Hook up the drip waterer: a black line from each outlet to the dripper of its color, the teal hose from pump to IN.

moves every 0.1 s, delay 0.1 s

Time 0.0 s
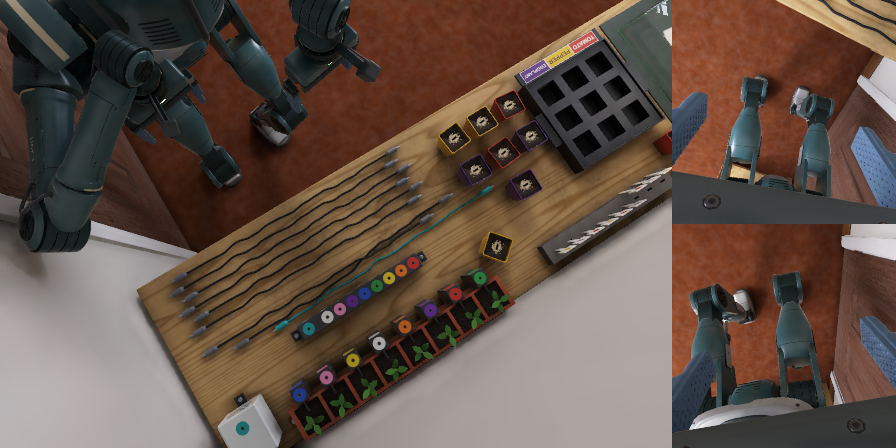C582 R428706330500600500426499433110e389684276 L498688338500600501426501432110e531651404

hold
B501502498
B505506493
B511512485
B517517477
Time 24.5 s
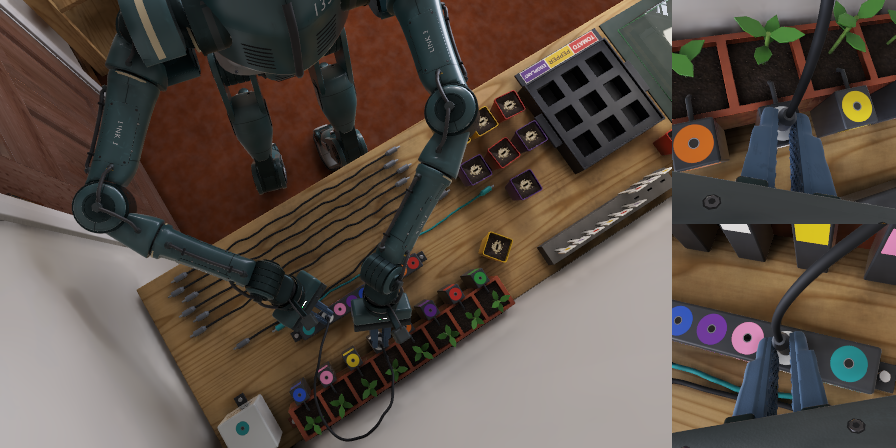C582 R500753234553577464445499416010e406692283 L528743221508576436401500488011e554682321

R497523502504500504500 L500524504
L500524505
R496523502 L500524506
R495523503
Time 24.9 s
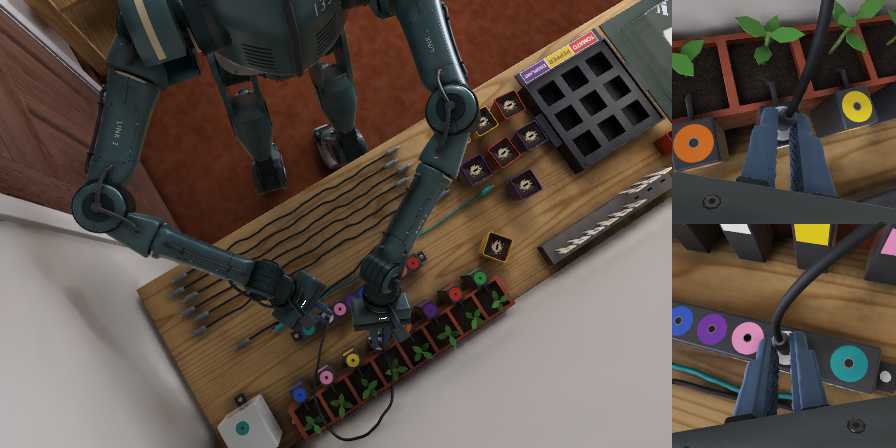C582 R500753234554576464445499416010e405692283 L528743221508576435401500488011e554682322

L500524507
hold
hold
R497517502503500504500 L501518504506500500500e497502499
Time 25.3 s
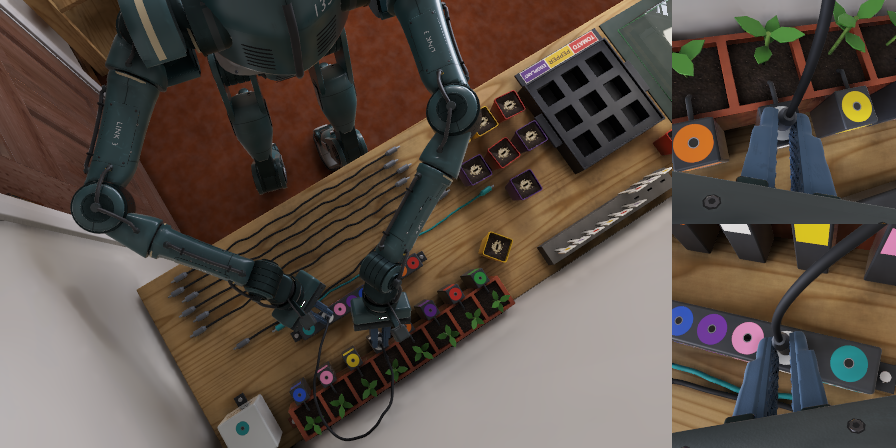C582 R500753234554576464445500416010e405692284 L528743221508576435401500488011e555681322

R499510500502500503500 L501511502504500500500
R500505500502500502500 L501506501503500500500
R500501500501500501511 L501502501502500500511
R500500500 L501501501501500500500
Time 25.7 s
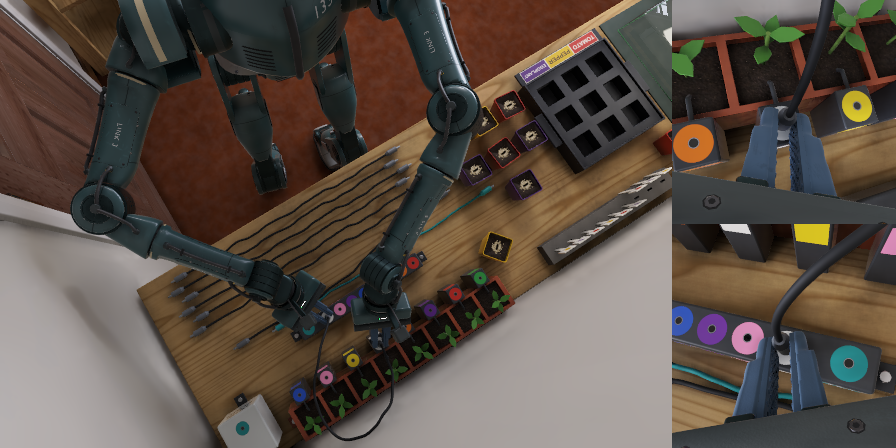C582 R500753234554576465445500416011e405692284 L528743221508576436401500488011e555680322

hold
L500499500
R499498501 L500498501
R494489504 L498489508
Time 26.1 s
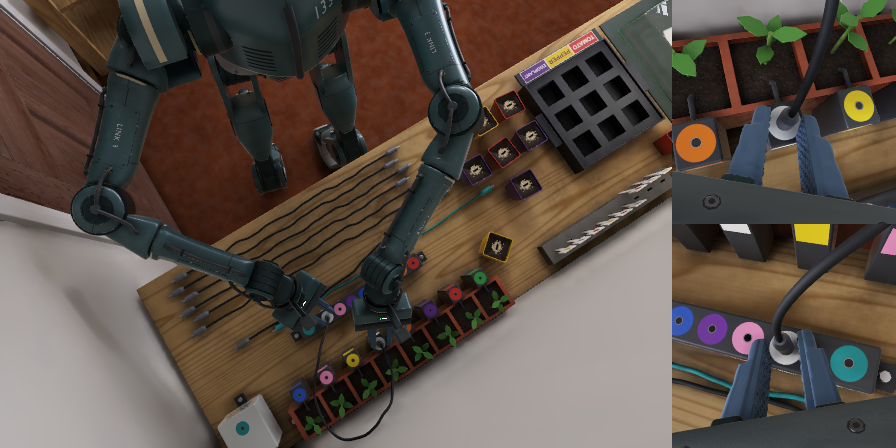C582 R500753234554577465445500416021e405692284 L528743221508576436401500488022e555680322

R486477508 L498476517
R478465513 L498464526
R473459516e468478511 L499459532e524462516
R472459515503497503500 L501458536503502500500e525462520
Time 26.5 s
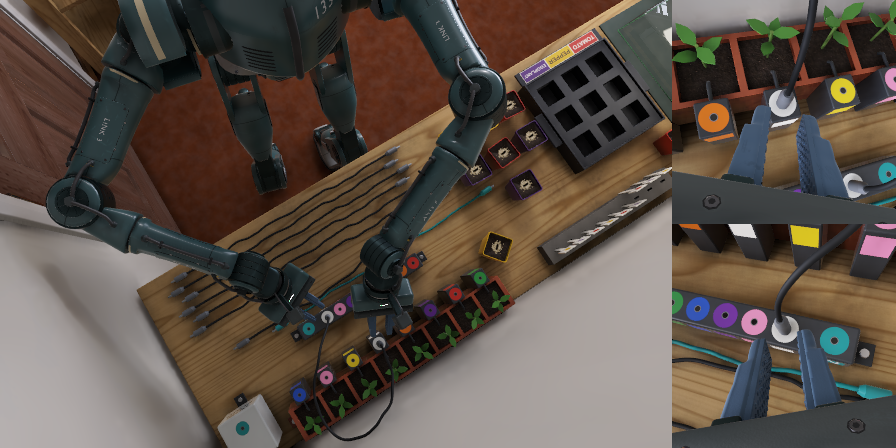C582 R493741238554577464445500416021e397688286 L528732229508576436401500488022e562672325

R473463513505493508500 L503461538507505500500e524469521
R478470509507490511500 L505467535512508501500e521478519
R482479507507489513500 L506475531515510501500
R483482506507488515500 L507478530517511500500
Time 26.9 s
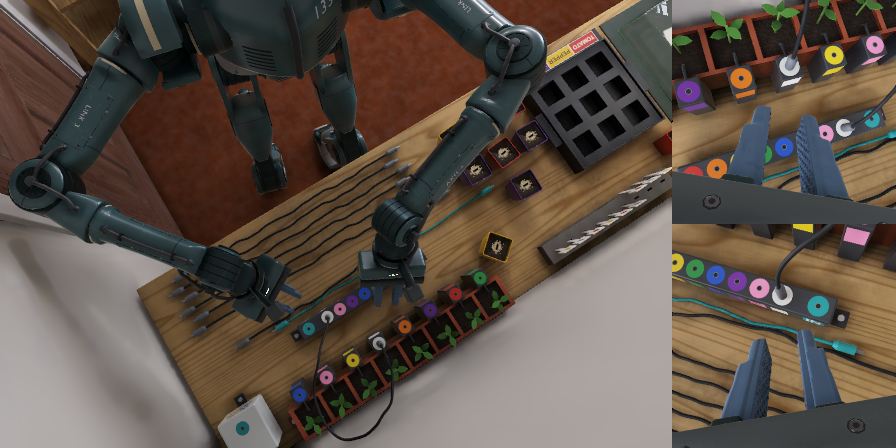C582 R482727243547585475454500411021e389678289 L529716244503584445400500496022e572658333

R483484505507488515508 L508482531517512499508
R481484504506488515500 L510485531517512499500
R480486502505488515500 L513490531517512498500
R479490500504488515500 L515494531516511497500
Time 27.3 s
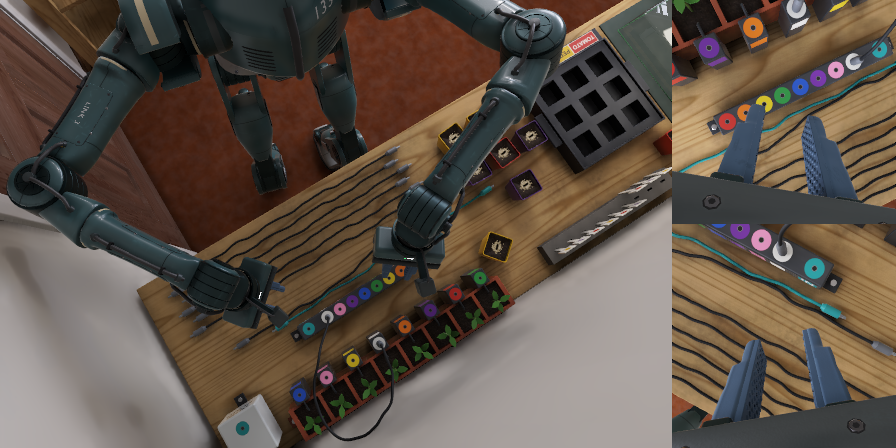C582 R474719245530595490471500404029e393672288 L533709258496594467401500513030e577655338

R478494498504488516500 L517497531516511497500
R477498495503489516500 L518500531516511496500e504497505
R477502492502489516500 L519503531516511495500e504497505
R479506489501488516500 L519506530516511494500e503500503
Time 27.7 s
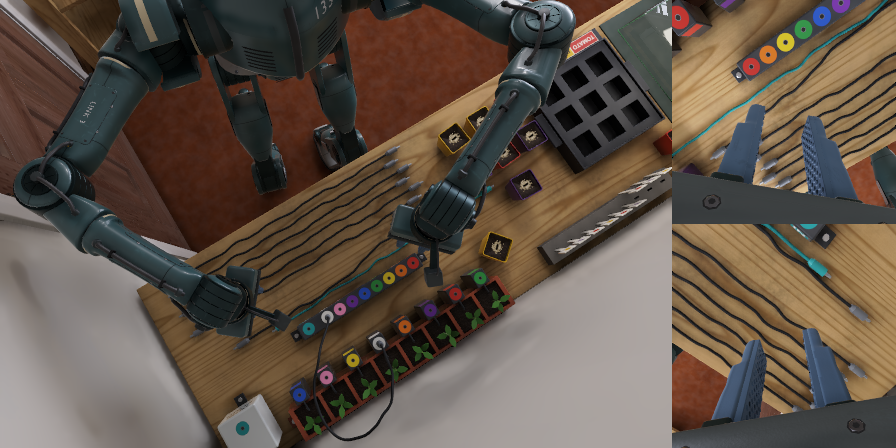C582 R465717244509600499488500401029e398669286 L540707271498600490404500529030e580654341

R481508487501488516500 L520510528516511494500e503502501
R484512485500488516500 L521513527515511494500
R486513484499489516500 L520514526514511493500
R489515484499489516500 L521517525515511492500
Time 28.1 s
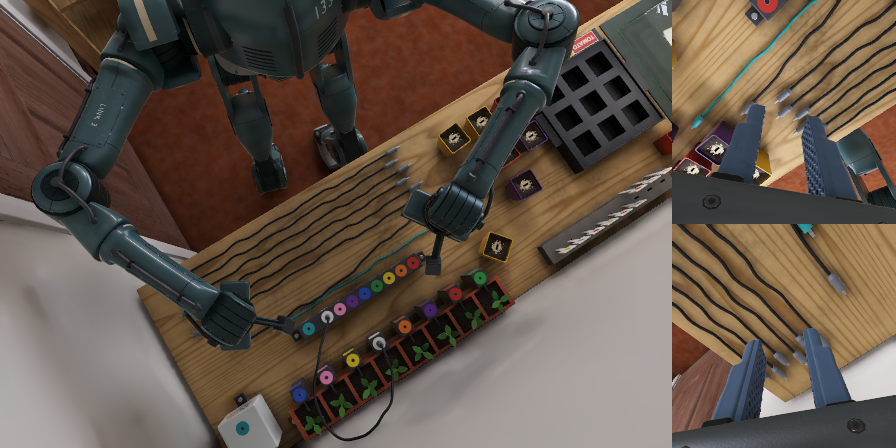C582 R457721238486599499506500400029e405667284 L549711283506599513410500544030e581655342

R491516484498488515500 L521519522514511491500
R493517483497488515500 L520521520514511491500
R494517483496488516500 L520523520513511490500e497506495
R495518483495488516500 L520525518513511490500e496506494
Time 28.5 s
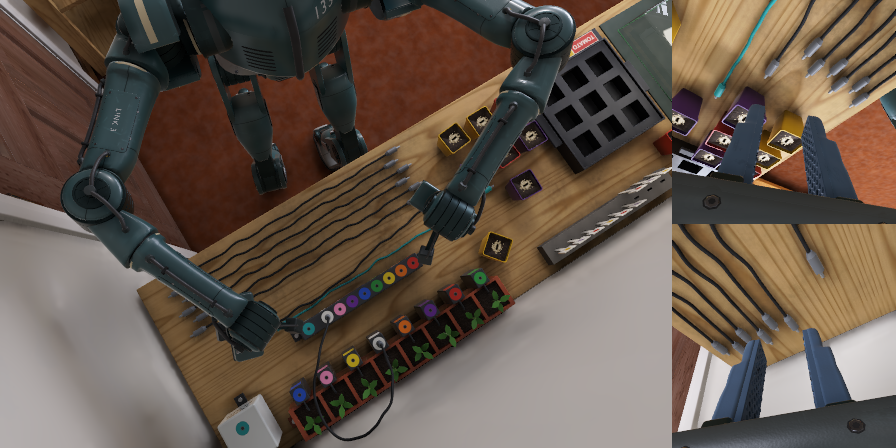C582 R453728231464593492523500403029e414669282 L557719293522593531419500559030e582658341

R496518484495489514500 L519525516512511490500
R496519486495489514500 L518526515512511489500
R496521487494488515500 L517529514511511488500
R497522488493488514500e515507499 L516531514511511488500
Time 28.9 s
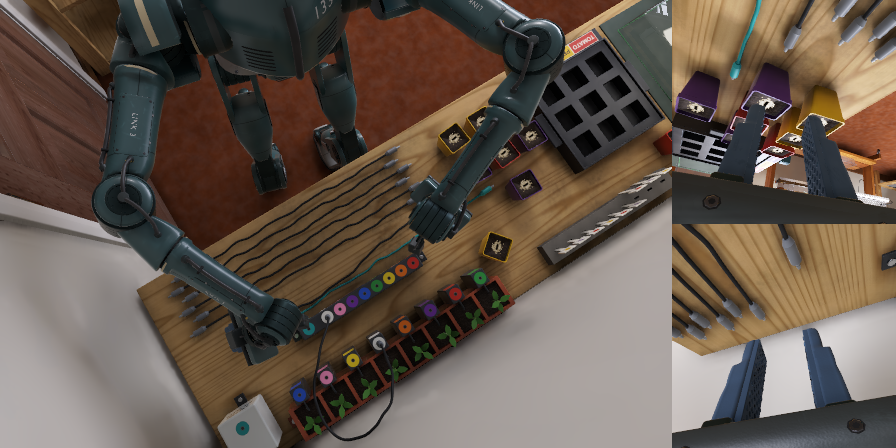C582 R452736224447582478539500408029e422673281 L566730300542581542430500571030e581661339

R497522489492488513500 L515532513510510488500
R497524491493489512500 L512534510508509490500
R498528493494491510500 L509535508506507492500
R499525495496495506500 L506531505503504495500e493515493
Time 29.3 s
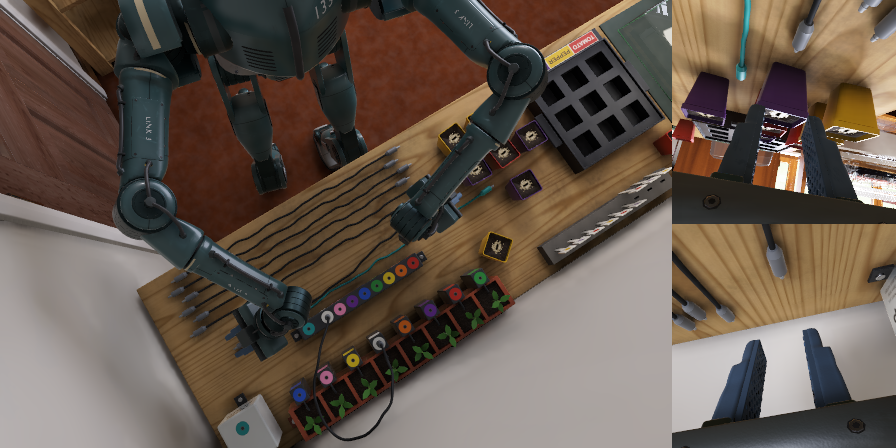C582 R450746220438568460554500416029e428677281 L571745305560567545441500580030e577669334

R500519498498498502500 L503522502
R500511500 L500511501500500500500
hold
hold
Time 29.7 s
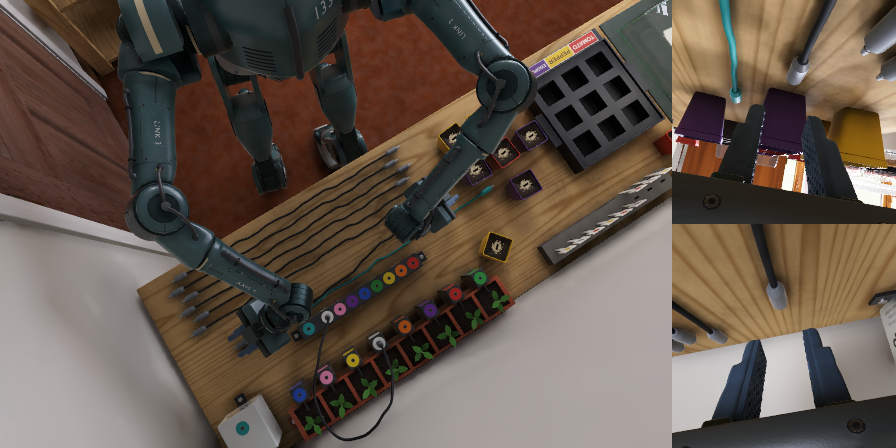C582 R450753219437564456557500418029e431683281 L573752306563564545442500582030e575675332

R500500500
R500501500500500500489 L500501500500500500489
R502507500500502500500 L498507499
R503513500500503500500 L497514498
R503516499501503500500 L497517498
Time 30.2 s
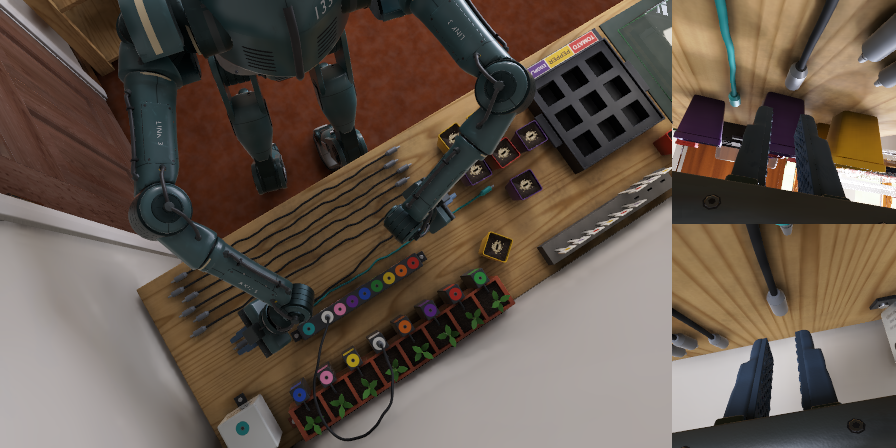C582 R451755219436564457555500417018e432684281 L572754306563564544442500582019e575676331

R502516499 L498516499
R501513500 L499514500
R500509500 L499510500
R501506500 L500506500
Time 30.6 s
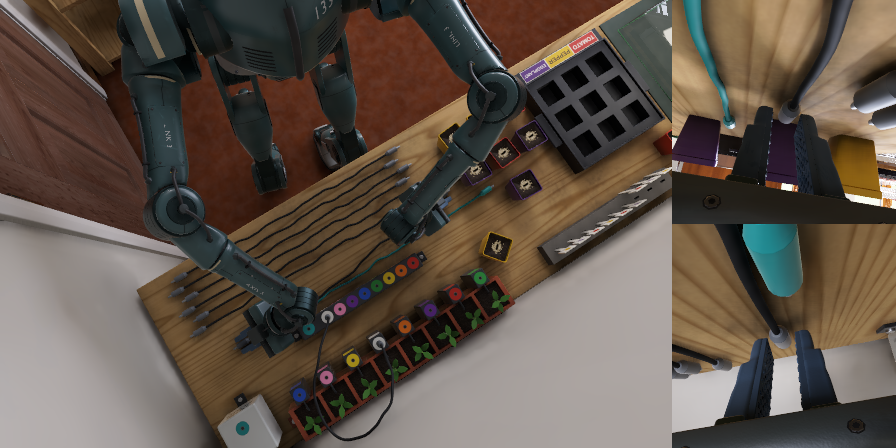C582 R451761219435565459554501416018e435689281 L571761305563564545442500582019e573680330

R501504500 L500504500
R500502500
hold
R500502500500500500481 L500501500500500501481
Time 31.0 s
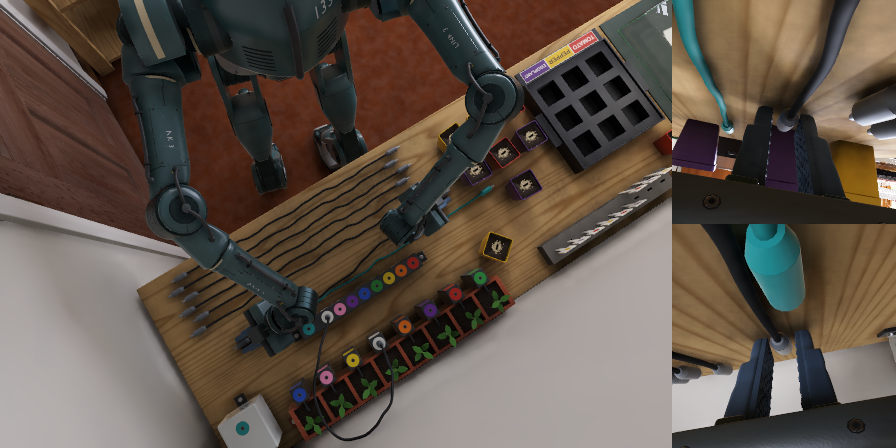C582 R451762219435564459554500416018e436690282 L571762305563564544442500582019e573682330

hold
hold
hold
hold
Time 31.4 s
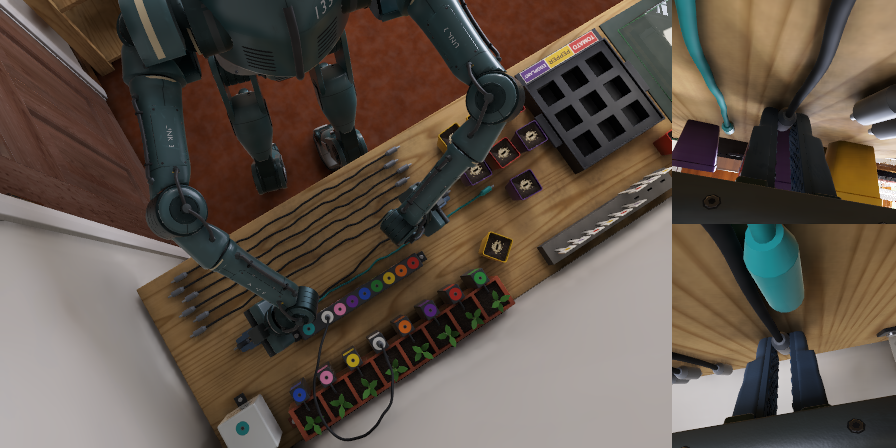C582 R451762219435564459553500415011e436690282 L571762305563564544442500582011e573682330

hold
R503491502502501497500 L497490498498499503500
R506478505504502494500 L495479496495497506500
R509467506506505490500e490474498 L495471493492494510500e516474513
R512466506507507487500 L495471493491493513500
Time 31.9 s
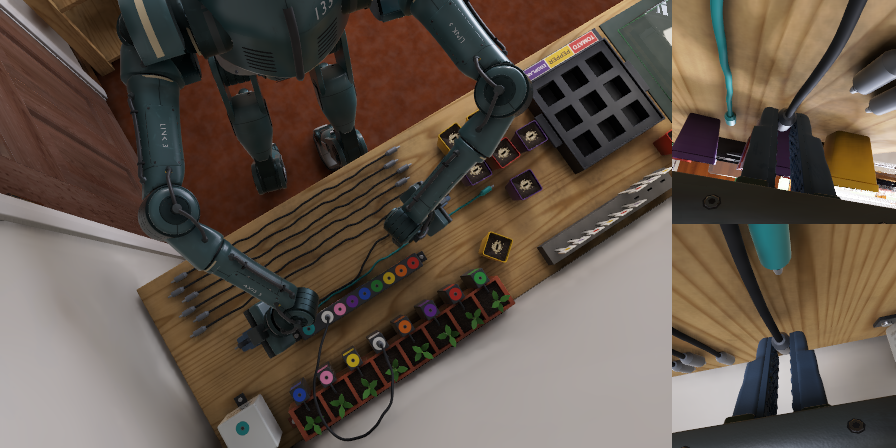C582 R453756220438569463552500414010e434687281 L570756304557570543440501580011e575678331

R516467505508508485500 L495471492489493514500
R517469505508508485500 L495473492489493513500
R518470504507508485500 L496474491489492512500
R520472504506508485500 L495475490488492512500
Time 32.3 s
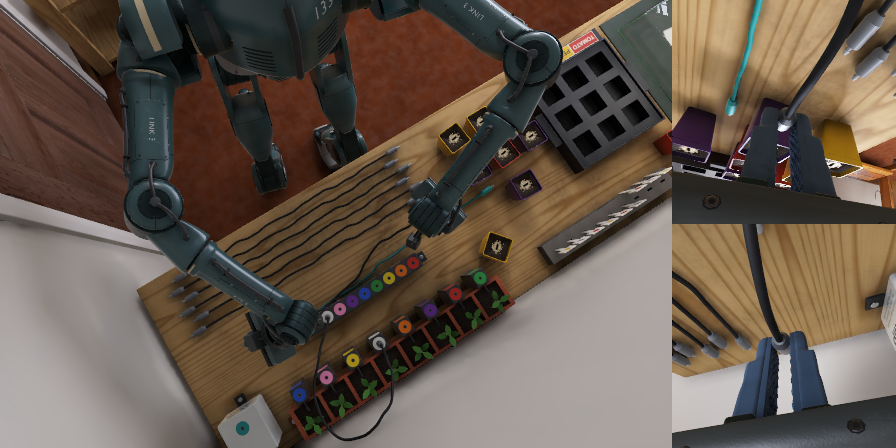C582 R460742222452585478541500409011e431678281 L568744301538586535432500573011e584669339

R521474504506507485500 L495475490487492512500
R522474504506507485500 L495475490487493512500
R523475504505507485500 L495476490488493512500
R523476504505508484500 L494477489487493511500e512491519
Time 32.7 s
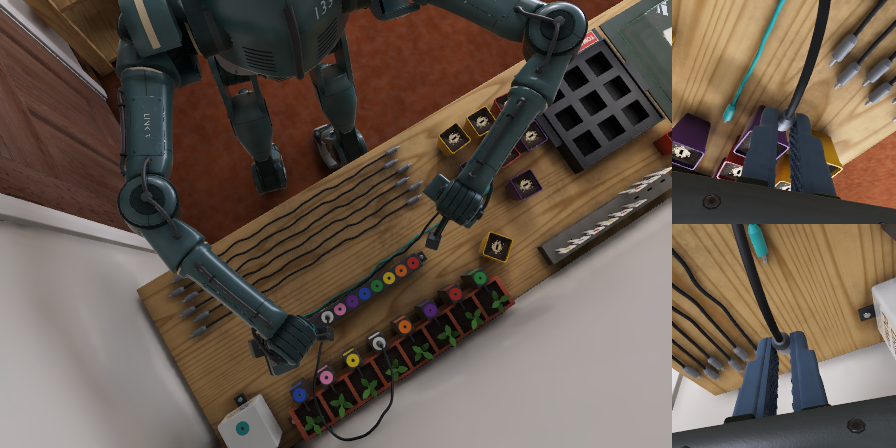C582 R469731224470595490531500405011e432674281 L566734296518596521424500565011e591665348

R523477504504508484500 L494477488486493510500
R524478503504508484500 L494477488486492510500
R525479503503507484500 L494478488486492510500
R525480503503507484500e499493502 L494479488486493510500
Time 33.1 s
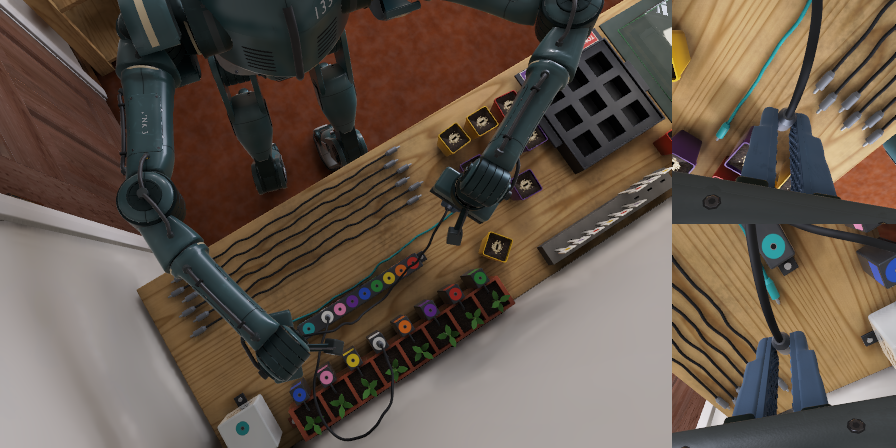C582 R479721225493600499519500402011e433671282 L563724291502600502417501555011e596662356

R524480504502507484500 L494480488486493509500
R525481504502508483500 L493479488485493509500
R526482503502508483500 L493480488485493509500
R527484503501508483500 L492481487484493508500
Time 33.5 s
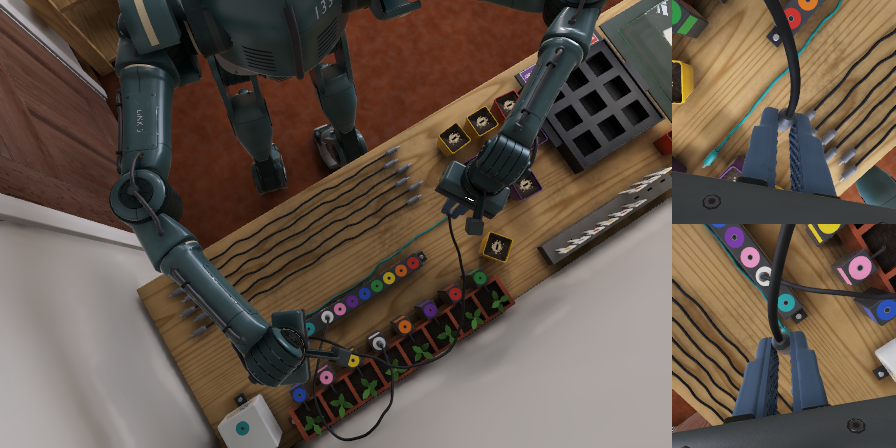C582 R490712227517598501508500400011e432669282 L560715286489597480411500546011e600662364

R527485504500507484500 L492483487484492507500
R527486504500507484500 L491483487484492507500
R528488503500507483500 L490484485485492507500e503498509
R529490503499508483500 L488485482485491506500
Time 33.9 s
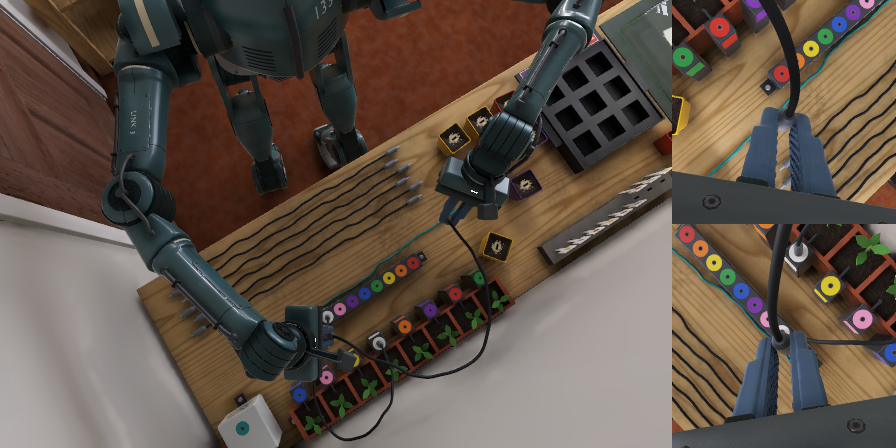C582 R502706229540592499497500400011e429670281 L557708280483588456407500536011e603663370

R533491503499510485500e494503500 L483486477488488504500
R538493504499511486500e502502499 L479491473491485503500
R545499504498514490500e512502500 L479508472493484502500
R547508502498516493500e520502501 L482526474495484501500
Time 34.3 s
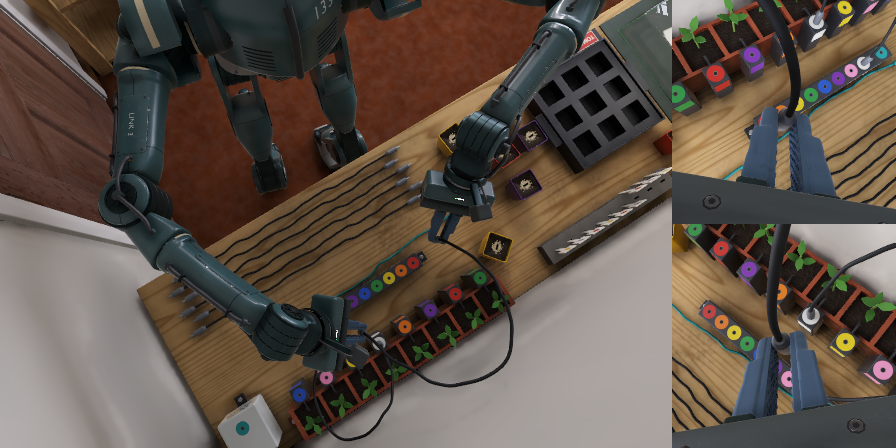C582 R517702230558581490482501402011e427672281 L549703270489579439402500517011e601660366

R546520502498517495500 L486541480497486501500
R539530500498516497500 L491549485499489500500
R529539499499515498500 L495553491500491500500
R522544498500514499500 L496552494500491500500
